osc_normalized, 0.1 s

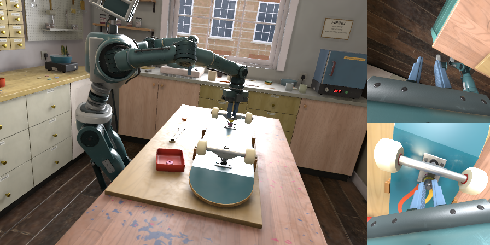R 579 -297 125, -1 0 -100, 100 9 -1, 16. L 518 331 215, -1 0 -100, -17 -99 0, 26. Base. Camera 48 -1445 492, 24 91 -32, 97 -22 10

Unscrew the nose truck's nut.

[0.000, 0.000, 0.000, -0.001, 0.002, 0.056, 1.00, 0.000, 0.000, 0.000, 0.000, 0.000, 0.000, 0.53, 0.000, 0.000, 0.000]
